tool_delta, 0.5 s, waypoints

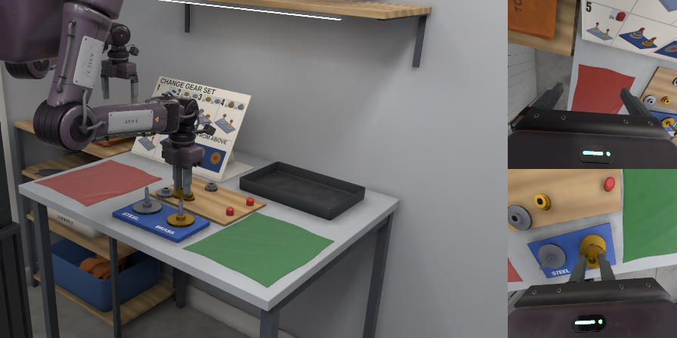R -161 562 1313, 0 100 0, 73 0 -69, 24. L -422 443 1766, 0 100 0, 88 0 -48, 110. Base. Camera 674, 2 36 93, 100 -5 0

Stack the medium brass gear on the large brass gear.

R494502504500500500488 L501500501500500500500 B500500500
